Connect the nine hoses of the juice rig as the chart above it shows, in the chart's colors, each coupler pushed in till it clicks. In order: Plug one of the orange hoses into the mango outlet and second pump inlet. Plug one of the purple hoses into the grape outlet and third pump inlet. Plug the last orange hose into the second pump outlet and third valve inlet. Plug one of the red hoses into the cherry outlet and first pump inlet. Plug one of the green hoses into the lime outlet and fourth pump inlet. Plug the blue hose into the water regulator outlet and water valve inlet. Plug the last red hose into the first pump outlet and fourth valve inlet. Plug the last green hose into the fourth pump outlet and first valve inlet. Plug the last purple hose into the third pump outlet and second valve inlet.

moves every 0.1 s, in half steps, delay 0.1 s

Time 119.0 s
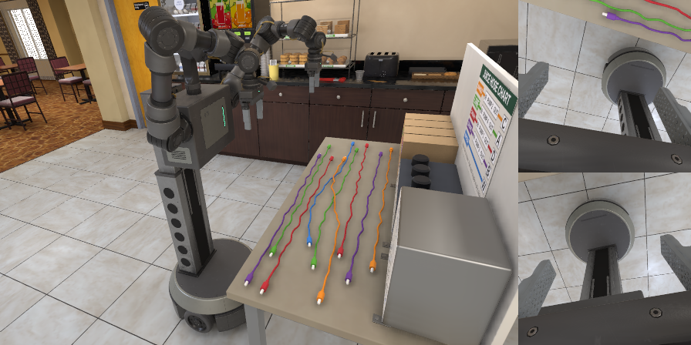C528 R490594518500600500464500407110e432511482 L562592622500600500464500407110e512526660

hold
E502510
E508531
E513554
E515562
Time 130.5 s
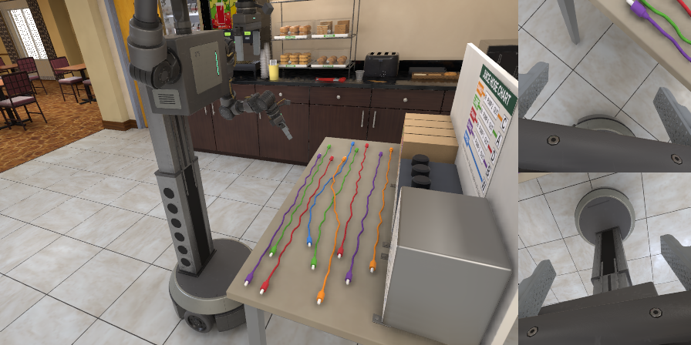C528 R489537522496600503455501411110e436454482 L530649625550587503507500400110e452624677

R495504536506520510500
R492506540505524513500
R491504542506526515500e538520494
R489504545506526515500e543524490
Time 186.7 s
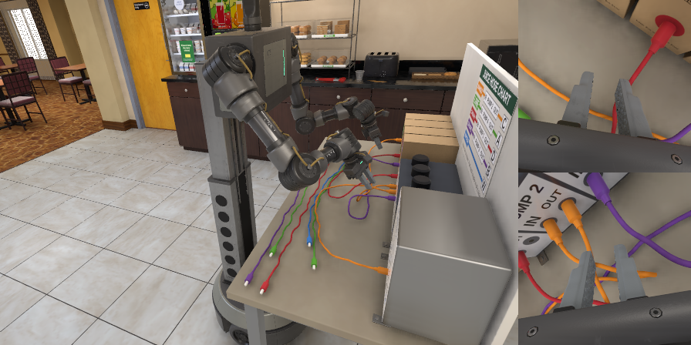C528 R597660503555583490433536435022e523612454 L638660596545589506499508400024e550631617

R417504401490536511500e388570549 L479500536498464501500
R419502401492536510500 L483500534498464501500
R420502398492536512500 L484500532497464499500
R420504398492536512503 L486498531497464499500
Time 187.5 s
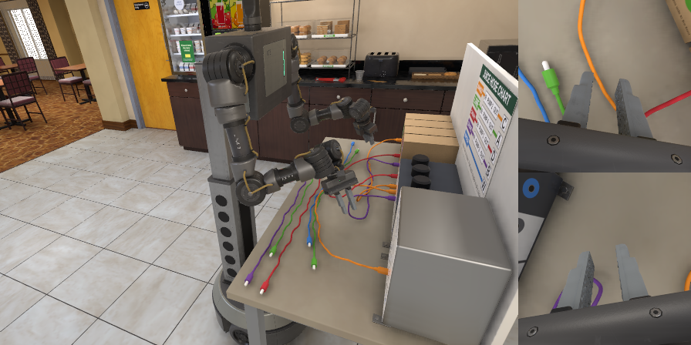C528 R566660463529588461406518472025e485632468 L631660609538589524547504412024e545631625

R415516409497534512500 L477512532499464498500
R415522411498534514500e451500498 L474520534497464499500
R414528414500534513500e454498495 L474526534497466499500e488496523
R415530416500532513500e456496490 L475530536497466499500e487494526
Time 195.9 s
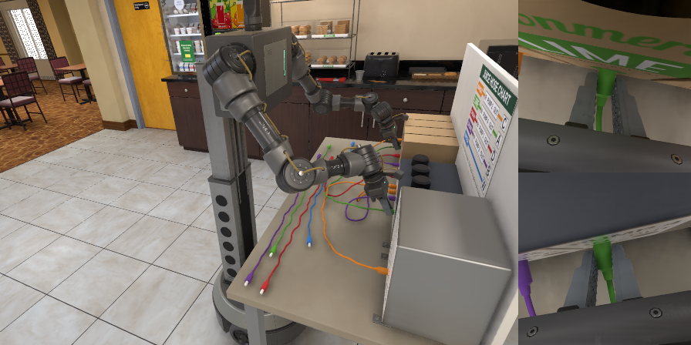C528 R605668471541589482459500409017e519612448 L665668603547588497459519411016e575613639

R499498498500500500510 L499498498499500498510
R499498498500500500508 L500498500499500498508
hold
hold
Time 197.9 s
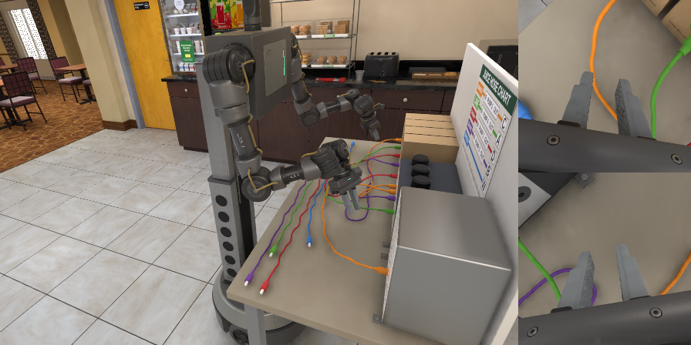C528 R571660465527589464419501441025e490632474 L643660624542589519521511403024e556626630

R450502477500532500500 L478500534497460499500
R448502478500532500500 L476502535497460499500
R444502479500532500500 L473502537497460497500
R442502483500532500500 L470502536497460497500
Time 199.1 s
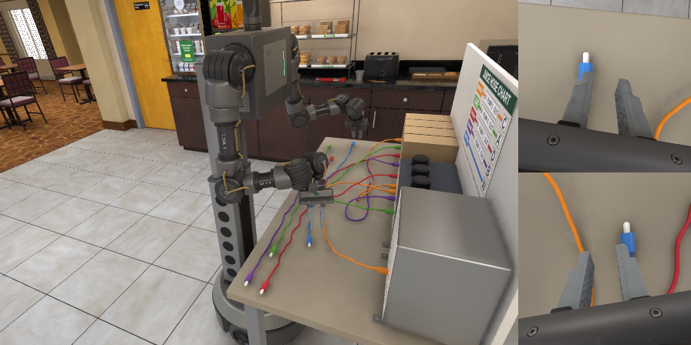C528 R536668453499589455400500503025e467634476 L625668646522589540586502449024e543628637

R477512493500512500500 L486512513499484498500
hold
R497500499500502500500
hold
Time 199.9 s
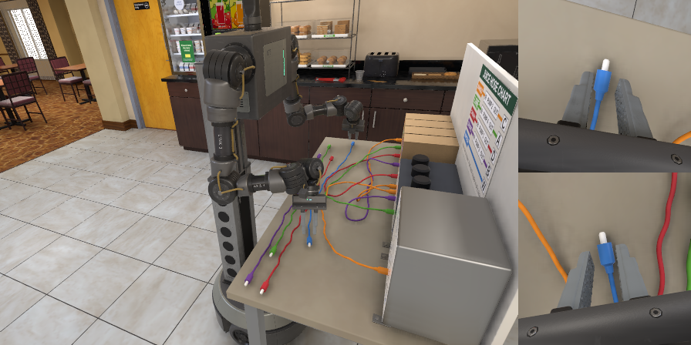C528 R531671452494589455401500513025e463633475 L622671649518589541592500460024e541627640

R502534499 L500536500
R500530500 L500530500
R500524500 L500522500
L499512498
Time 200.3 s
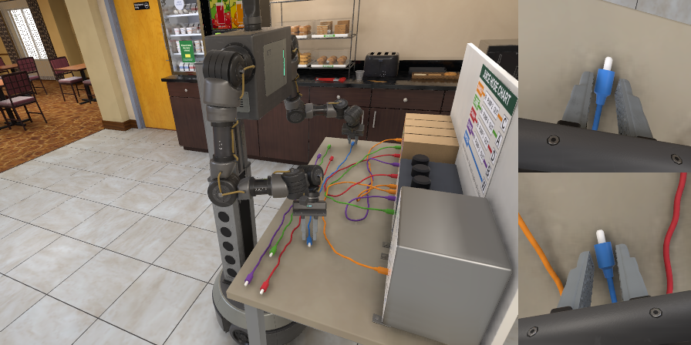C528 R531678452494589455401500513025e463632469 L623677649518589542592500460024e542624646

R500504500
hold
R500500500500500500475 L500500500500500500475
hold
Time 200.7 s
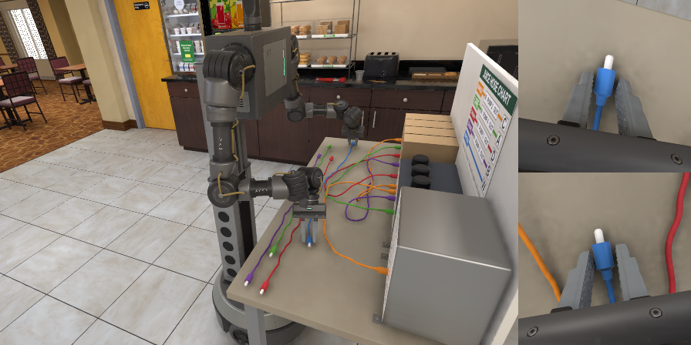C528 R531679452494589455401500513025e463632468 L622679649518589542592500460024e542623647

hold
hold
hold
hold
R502488499500496500500 L498488496500504500500
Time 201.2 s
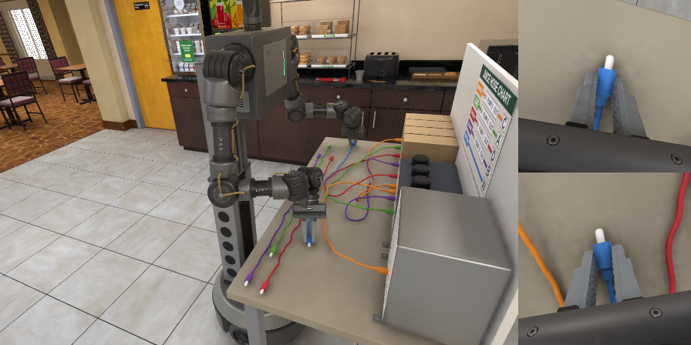C528 R531679452494589455401500513017e463632468 L623679649518589542592500460016e542623647

R503474497500492500500 L499474489499508498500
R508458488498488496500e495504518 L500458467497514493500
R513448476495484494500e496502506 L499448441496520486500
R520444467491482491500e497498493 L497444416493522481500
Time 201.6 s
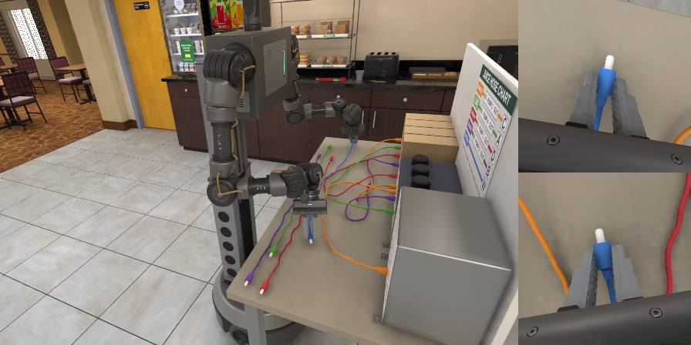C528 R532673450498589454400502507017e462633470 L623673645524589539589497454016e540625644

R526444460491482489500 L496444401492522477500
R527448459490482487500 L497446392489522476500
R527446457490482487500 L495446388489524476500e490500502
R524448461491482489500 L496448390489524476500e508494514
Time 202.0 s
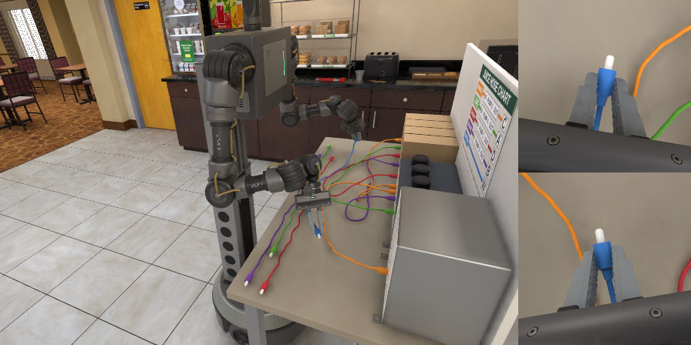C528 R537663442511585449401510494017e462632467 L622662625542586529579481441016e534627641

R523450459491484489500 L493450389492524477500e529484531
R523452459490484492500 L492452387492524477500
R523454459490482492500 L490454386491524480500
R521456460490482492500 L488458387492524482500
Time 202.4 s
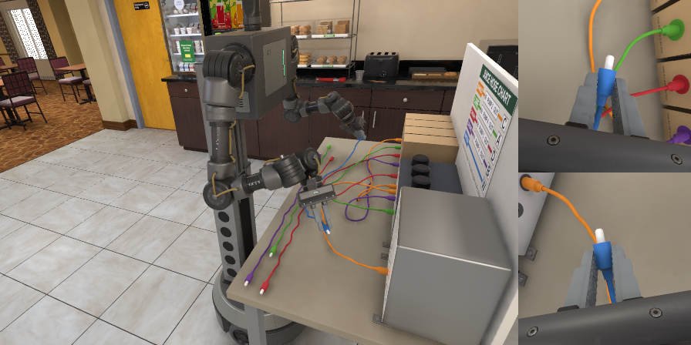C528 R542652434523581446403515482017e462631462 L620652603560578516564466431016e540624646

R519458460490482493500 L487460385492524482500
R518462459489482496500 L485462386493524481500e575496461
R518464459489482496500 L483466382494524483500e562506439
R517470459489482496500 L483470380498524486500
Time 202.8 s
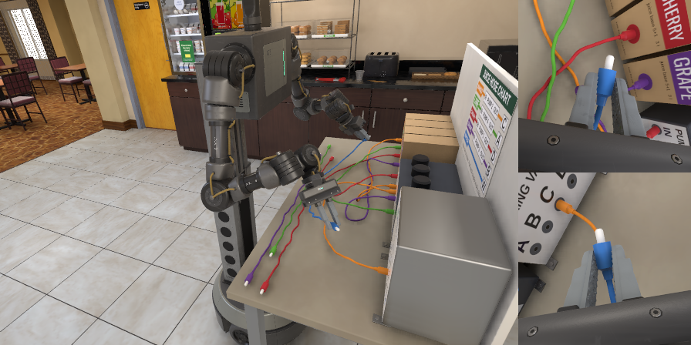C528 R546644426533576444407517468017e461629456 L617644580571570502546455424016e554621645

R517474459490484498500 L483472380498524486500e560502429
R515480460490482502500 L480478379497526488500e568492432
R515484460491482504500 L479484382498526490500e573482434
R513488461491482504500 L477490383499526494500e570478428
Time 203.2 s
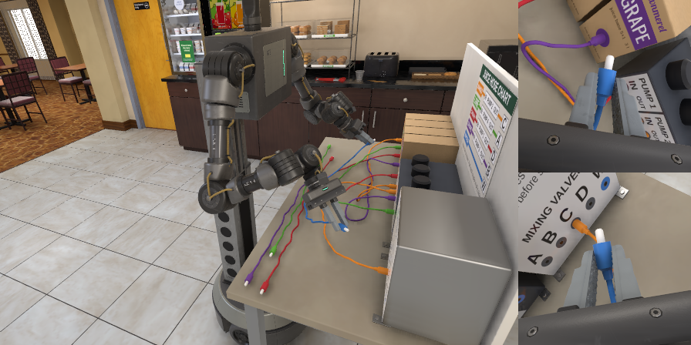C528 R549640418540572443411515456017e461626449 L613639556577563488528450418016e566622630

R513494461492482506500 L476494381499526494500e570474422
R510502460493482510500 L473500378501528497500e567468416
R511508462496482511500e502472455 L471506379502528499500e565462415
R511510462496482511500e497458435 L470510382501526502500e567450412
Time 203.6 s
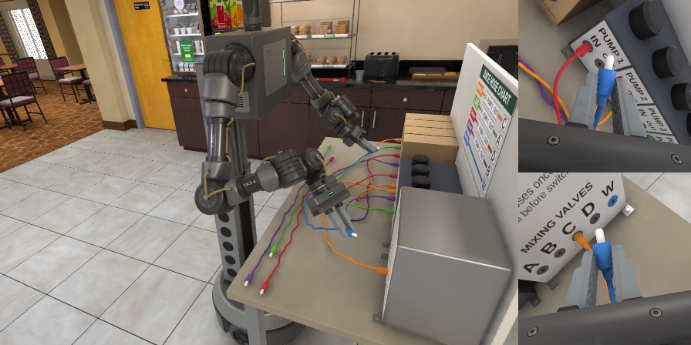C528 R551639410544571444417508445017e461621440 L608638532576560474511450414016e580617614

R508516464497482512500e492450429 L471516384502526504500e571440410
R506520464496482515500e492448433 L469522384501526506500e568428407
R506526464499482516500 L467526385502528510500e560420405
R504530465499482516500 L465530386503528512500e546422404
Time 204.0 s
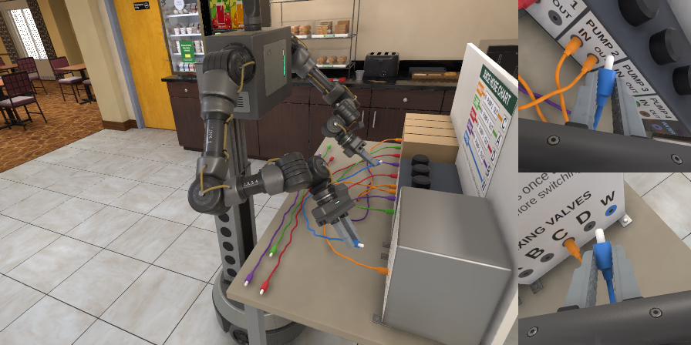C528 R553642403544573448424499435017e460612427 L602641509569562463497451413016e593605596

R502532466499482518500 L465534386503528512500e526436413
R501536469499482518500 L464538387502526514500e505462425
R501538469502480519500 L462538388501528517500e487486438
R501540469502480519500 L459540391499528518500e469510446
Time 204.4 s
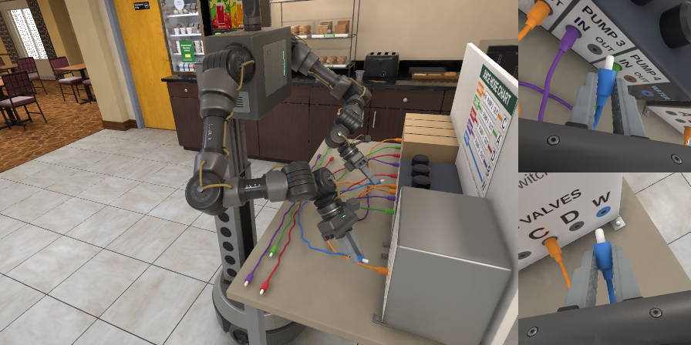C528 R554649396540578453433490426017e460606420 L596649486557568453485453413016e599593578

R497542470503480521500 L457542392499526518500e460518446
R497544470503482521500 L456544390500526520500e455512435
R496544471505482520500 L458544394500526520500e454500429
R502548475505482515500 L467548414499526518500e462496441
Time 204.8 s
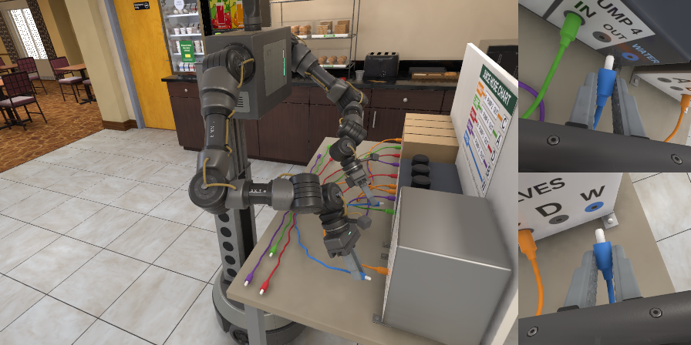C528 R554658390535585459446483418017e463603417 L588657465539574445475451416016e592595565

R506548480502480510500 L478548433500526513500
R510542489501482506500 L492540459500522509500
R511528495499488503500 L501530482500516504500
R509514500500494500500 L503516497499510503500
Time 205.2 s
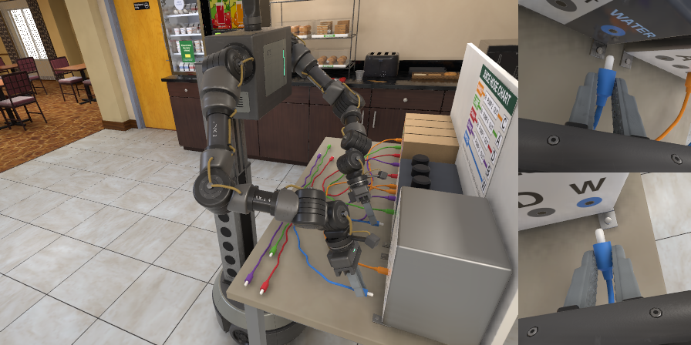C528 R555667386533588465458481411017e466602416 L585666453525577441466450420016e585594555

L500506500
hold
hold
hold
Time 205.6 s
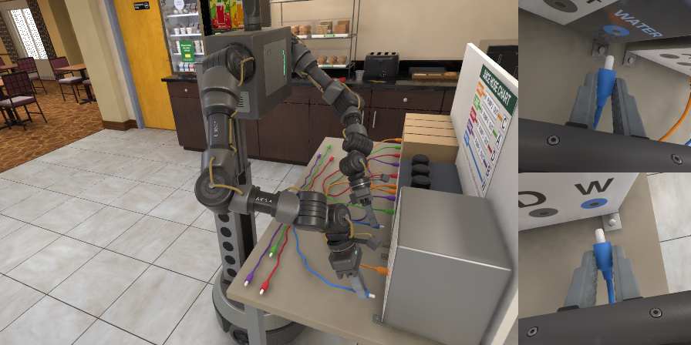C528 R556668386534588466459481411017e467602416 L585667452522577440464449422016e584594555

hold
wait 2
R511498495 L512500497499500503500
R522496490497498499500 L524500491500502504500
R528498489 L529500487
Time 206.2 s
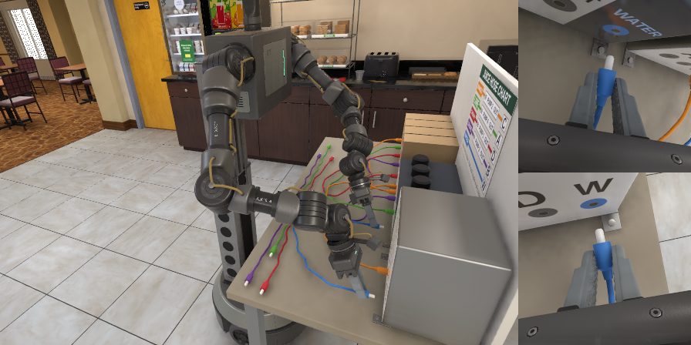C528 R556668386534588466459481411017e468602416 L586667452522577440464449422016e584594554

R528500489 L527500488
R531500486 L529500487
R535498484 L535498486
R537498485 L538498483
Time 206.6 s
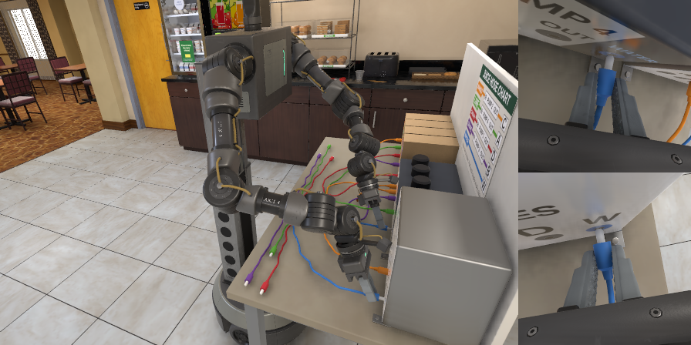C528 R562668383535587465460480411017e473603416 L591668450520577440464448422017e584592552

R544500480 L545500479
R538500482 L540500482499498498500
R527500487 L529500487e500488491
R515500493 L515500493e510496507
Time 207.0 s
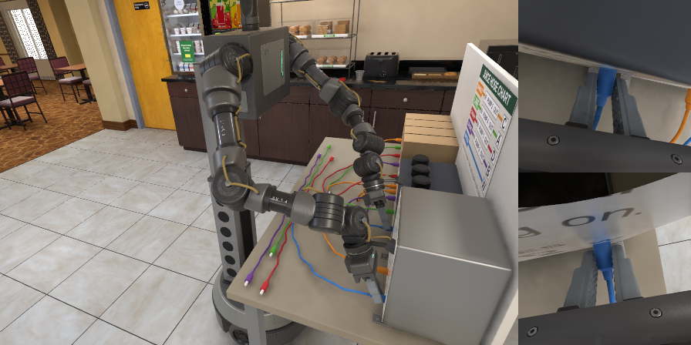C528 R564668382533588466460480411017e479603417 L594667448518578441464449422017e581590548

R501500502 L501500502e515504517
R499500503 L499498503
L499498503
R501498502501500497500 L499498503
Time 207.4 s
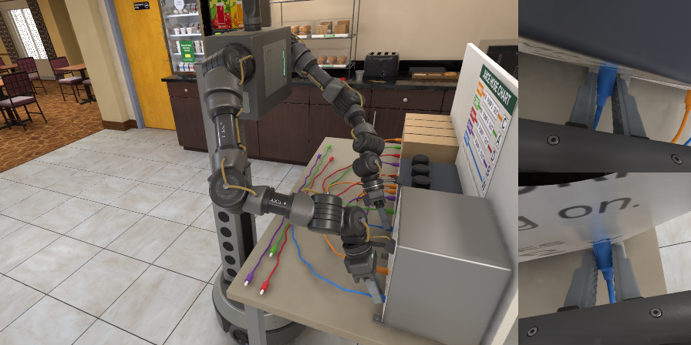C528 R564668382534587465460480411017e476603416 L594667448519578440464449422016e584590550

hold
hold
hold
R501498502500500500510 L499498503500500500510
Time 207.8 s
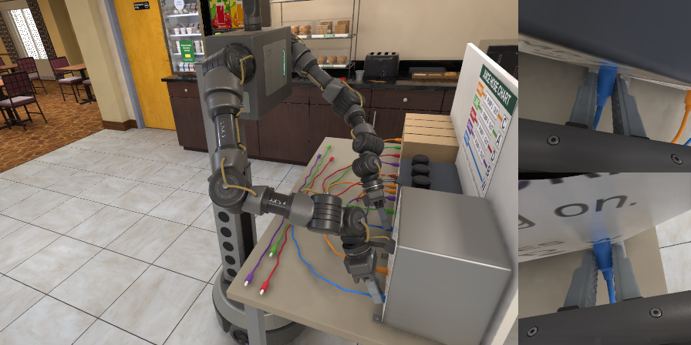C528 R564668382534587465459481411017e476603416 L594667448520577440465449422016e583590550

R499498503500500500508 L499498503500500500505
R501498502
hold
hold
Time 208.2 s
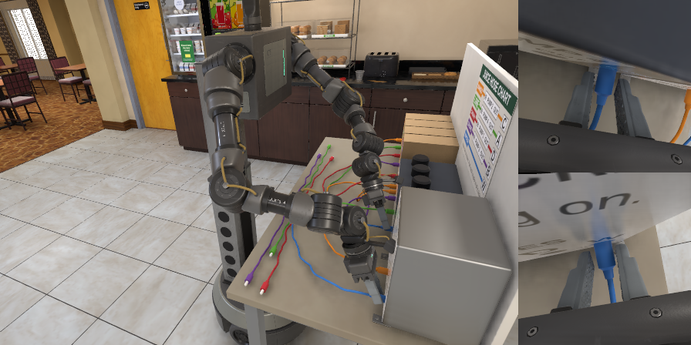C528 R564668382534587465459481411025e476603416 L594667449520577440464449422021e583590550

hold
R497496503 L500496504
R494486505 L496488511
R483474512497502499500 L493478527500498500500
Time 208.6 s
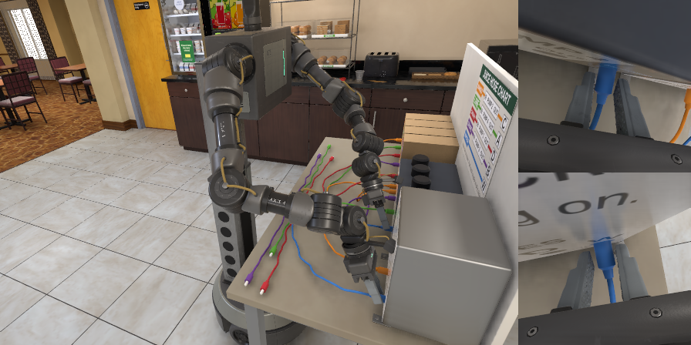C528 R564667383534587465459481411025e476603416 L594667449520577440464449422021e584590550

R473466517497506497500 L489470547502494499500
R457470522494512496500 L485472573505486498500
R446480521489520494500 L481482597507478497500e534518570
R438492519487526495500 L481492612509472496500e518538578
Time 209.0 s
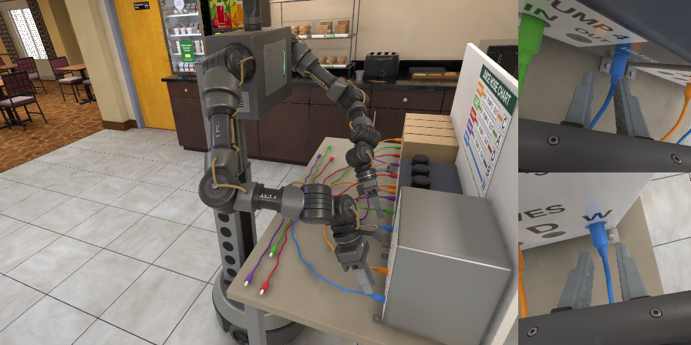C528 R558661386534585461454479414025e470602416 L591662460524579443469451419021e590591559

R435496517484532494500e442500507 L485496621511468495500e494566588
R438494513483532497500 L490496623512466497500e462592594
R440494514483532497500 L493496624513466499500e433606594
R442494513486534498500 L499498628514464498500e411606589
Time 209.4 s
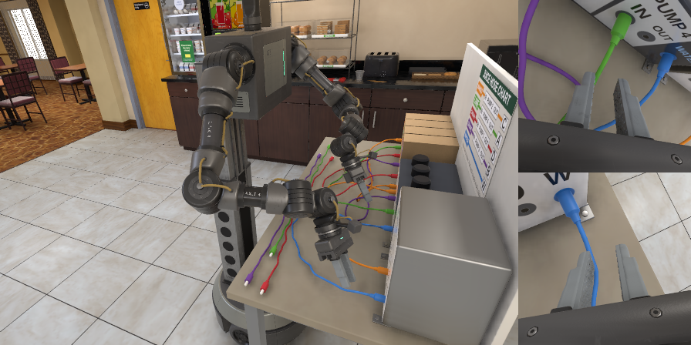C528 R545660389527579445436472428025e459603418 L589660483537581455486457411021e590603576

R444494512488536497500 L504498628514464498500e399594577
R448494511490536498500 L506500629515464500500e393580569
R450496510493536499500 L506502629515462500500e392566563
R450500512495536498500 L503504631515462500500
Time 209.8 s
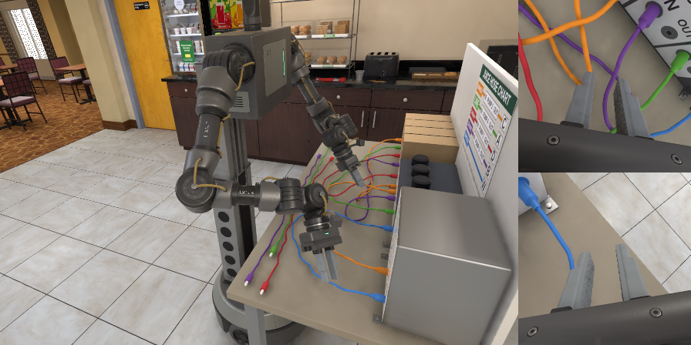C528 R534659391513574434421468448025e453603419 L589659508546585472508465407021e571622593

R447502513497536499500 L500504630515464500500
R445500514499538498500 L496504631516464501500
R442502518503538497500 L494506630515464504500
R443506520504538494500 L492508627513464505503e435514560
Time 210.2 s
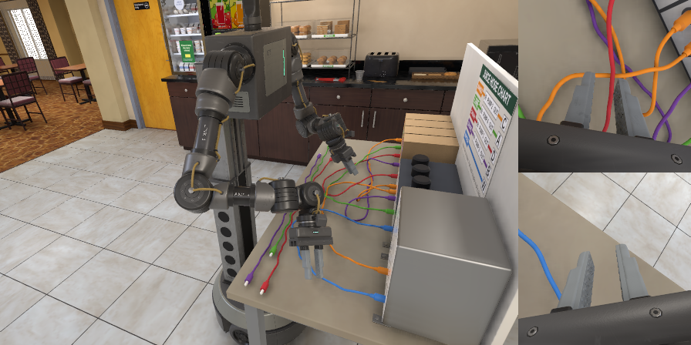C528 R524659394497573432410469470025e450608425 L589660534549587492531474408021e553630606

R441512520506538493500 L489512626513464505500e444508561
R443514520507538490500 L489516624513464505500e450502565
R445518519508538488500 L490520621513466505500e457498566
R447520520509536487500 L490522621511468506500
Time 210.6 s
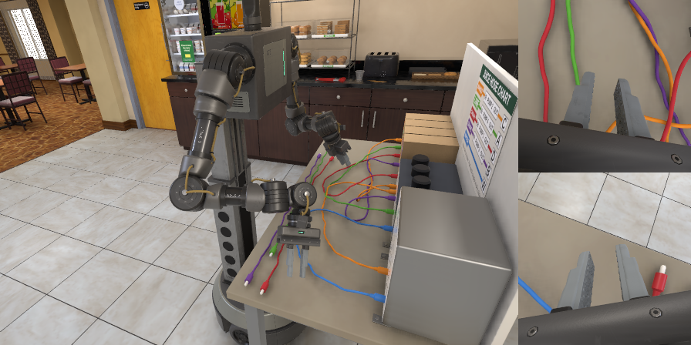C528 R512661398485577438403476494025e444613434 L588662559546588511553483417024e541632619

R448524521510536484500 L488524618511468506500
R448524521510536482500 L489524615510468508500
R450524521510536482500 L490522612510468508500
R452522520509534481500 L489520611508470507500
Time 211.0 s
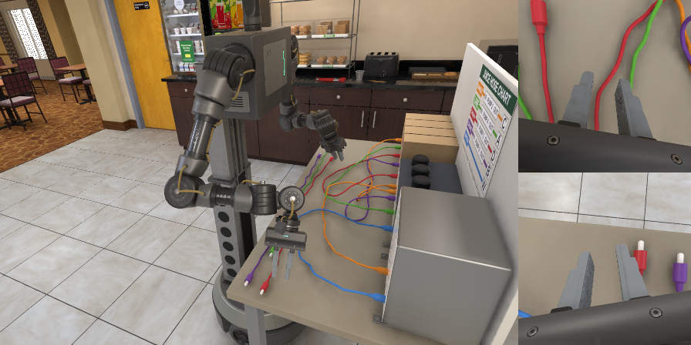C528 R502666402480583448402487517025e438617444 L586667582537589526570491429024e533631632

R454522519508532479500 L488518609508470507500
R459516516505528482500 L489514595508474507500e458486537
R470512511505522487500 L491510572505480506500e466490522
R483506506503512492500 L495506542503488503500e481494511
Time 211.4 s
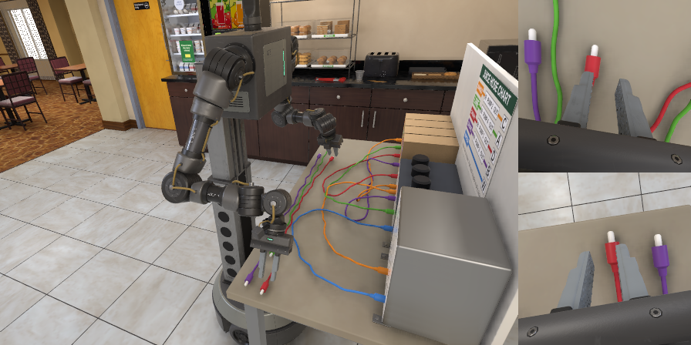C528 R493670405481588457407498537025e432621457 L583670602526589537583499444024e525627642

R492504502 Le494498507
hold
hold
R500500500
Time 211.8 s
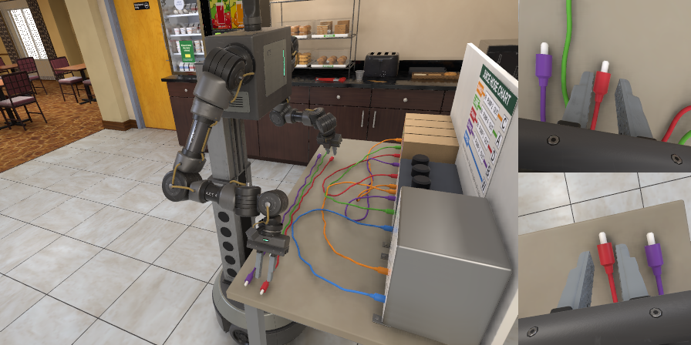C528 R492671406482589459408500540025e431622461 L583670606524589539585500447024e523627643

R500502500500502500500 L500502500
R500512500 L500510500
R500522500 L499522498500498500500
R500530500 L499530498
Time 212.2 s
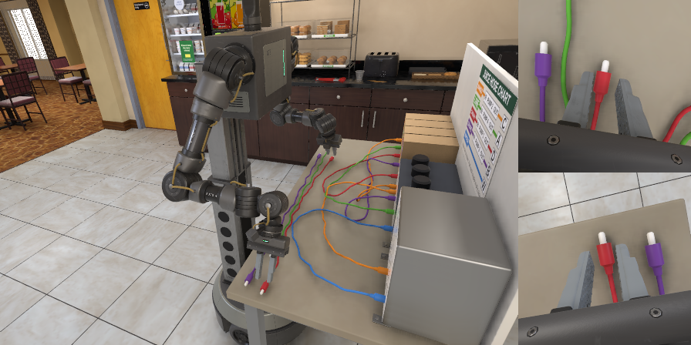C528 R492672406481589459409500541025e431622461 L583672605524589539585500447024e523627644

R500532500 L499534498
R500530500499502498500 L500530500
R500522500 L498524501
R500512500500500500500
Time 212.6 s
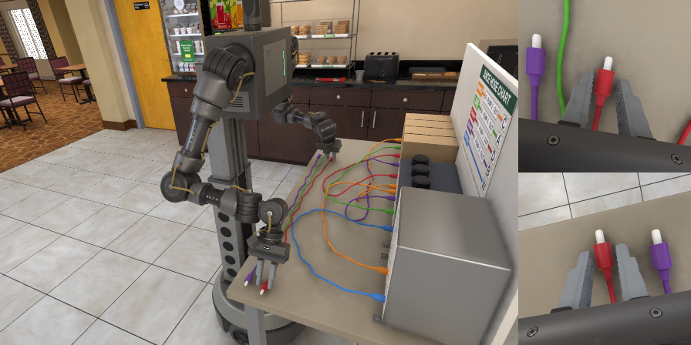C528 R492678406481589459409500542025e431621459 L583678605524589539585500448024e526626645

hold
L500500500
R501500502500500500475 L500500500500500500475
hold
hold
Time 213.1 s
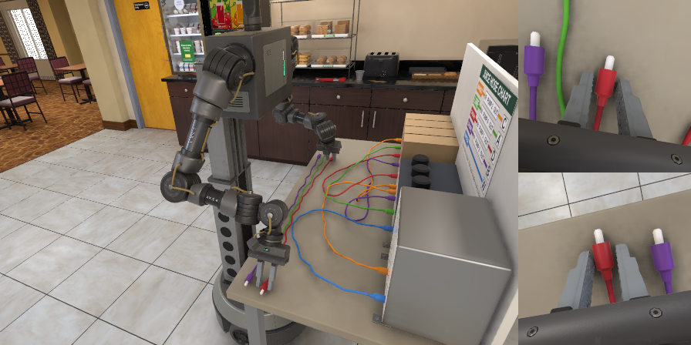C528 R492679406481589459409500541025e431620458 L583679605524589539585500448024e527626646

hold
hold
hold
R504488498499496498500 L503488497500504500500
R509474496499490498500 L507474492499510498500
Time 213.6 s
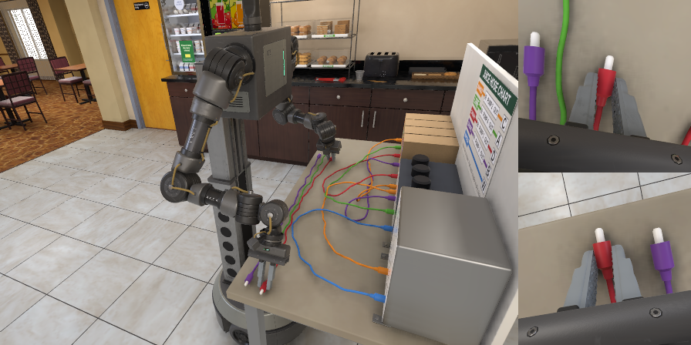C528 R492679406481589459409500541017e431620458 L583679605524589539585500448016e527626646

R527454492496484495500 L521454479498516495500
R549440486494478492500 L538440463497520488500
R569432477491474489500 L556432444494524483500
R583432475491472484500 L566430432493526479500
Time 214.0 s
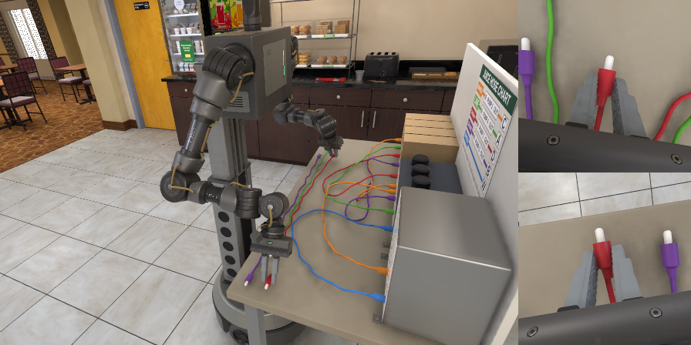C528 R497671405489589455405504532017e431621458 L587671601531588535580496440016e528626645

R589430474488470483500 L568430427494528478500e558506467
R590428476486468484500e544518500 L567430425494528477500e561506465
R586426476483468486500e542512492 L562430423495530476500
R582432478483468488500e545516497 L557432423498530477500
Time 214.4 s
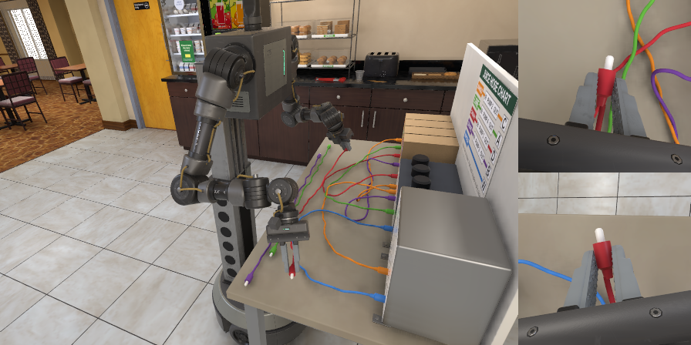C528 R514657400508585448402516511017e439624458 L600657587549584524565482426016e539627639

R580438483484466490500 L553436423500532480500
R577444487483466492500 L549444425501532482500
R574450488482466495500 L545452425503534483500
R568462489482464499500 L538462425507534486500
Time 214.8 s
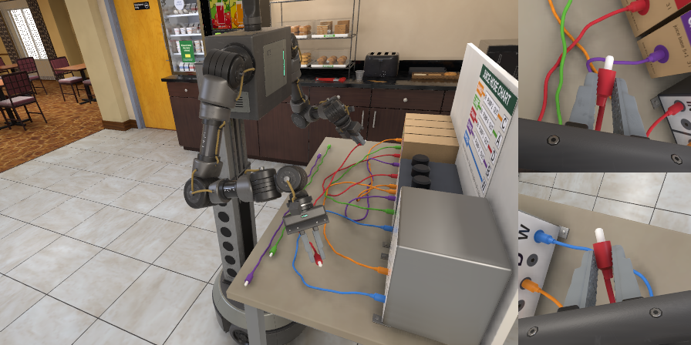C528 R530645396526578443403522487017e449627458 L610644572565576511545474415016e552627631

R561478494485464505500 L530474427509534491500
R557486494486464508500 L525486429511534495500
R549500497489466514500 L518500434513532499500
R546512503491466515500 L516510438514532502500
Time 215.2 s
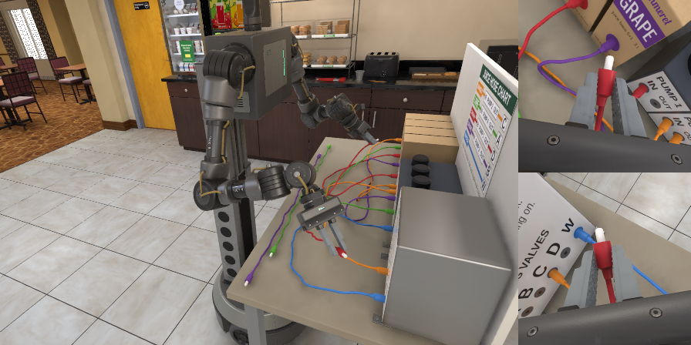C528 R542639394538572442409517461017e457629457 L617639557571570500522477405016e563625624

R537522505493468519500 L510522440514532507500
R534532507497468521500 L505530443514532511500
R528538505497470523500 L501540449513530514500
R526544508500468524500 L499544450514530516500
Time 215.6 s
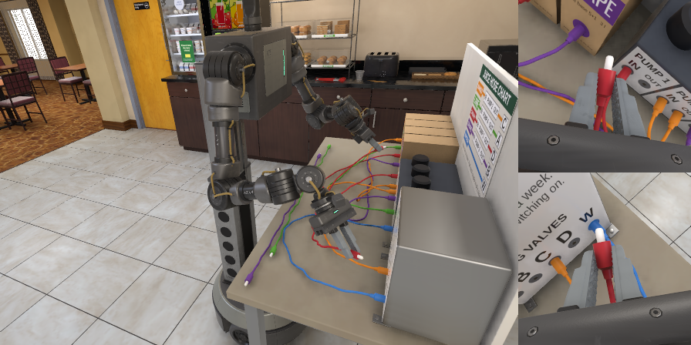C528 R551643395542574448419504441017e467630459 L619642545568573492501487401017e568624616

R524548509500468524500 L496548453515530518500
R520552511502470523500 L493550457513528518500
R518554510503472525500 L492554458511526519500
R516556510505472524500 L492556458511526519500
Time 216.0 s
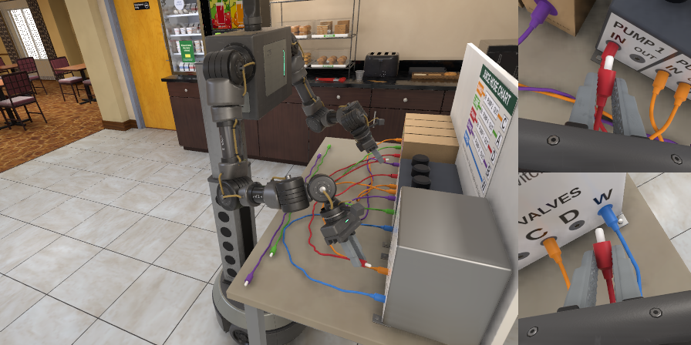C528 R555652396539581456434491425017e474630458 L619652536556582487482496402017e566625608

R517556508505472520500e521488473 L497556464510528517500e522488472
R520556504505472515500e510488469 L502554471508526512500e545476493
R515544500502478508500 L508544483503520507500
R513532499502484504500 L507534492502514504500
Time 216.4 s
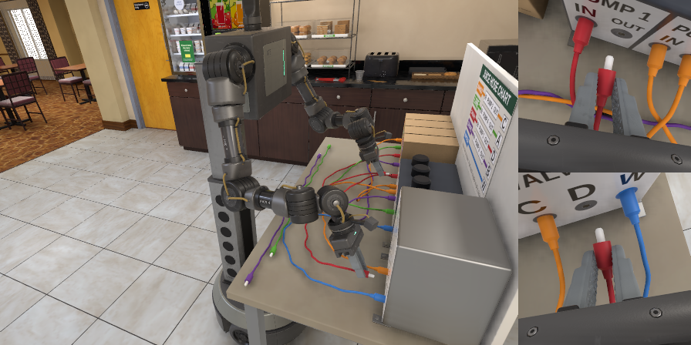C528 R559663398534587466452485414017e478628453 L618663528544588483465500406017e571623603

R506514499500490500500 L506516499
L500504500500504500500
hold
hold
